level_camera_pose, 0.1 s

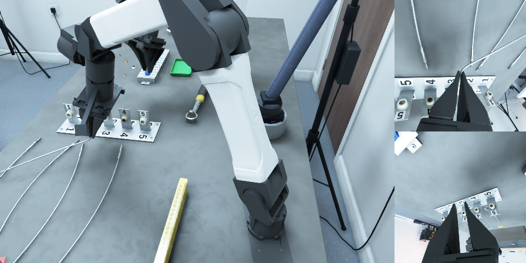R -140 404 771, -29 90 -33, 86 9 -51, 16. L -247 453 542, -24 96 15, -95 -26 14, 4. Camera 511, 0 64 77, 100 0 0
R465601443471590467586509449016 L438613385476596515405474514004

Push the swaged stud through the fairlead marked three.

L438615387479596517404476515000
